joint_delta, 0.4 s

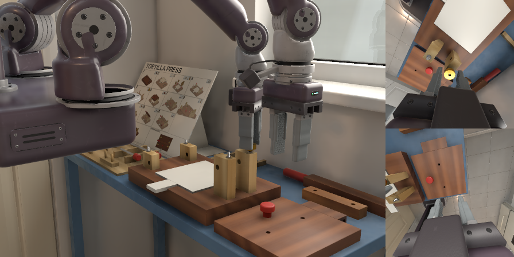R joints 25 20 20 116 0 24 -26, 353 -327 189, -1 0 -100, 1 -100 0, 40. L joints -43 47 21 65 0 47 160, 424 -154 156, 0 0 -100, 89 45 0, 36. Torso joints 758. Base. Camera -213 -820 409, 57 79 -24, 81 -59 -1

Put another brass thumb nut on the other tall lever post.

R499500500500500500501500 L534413535586500466507500
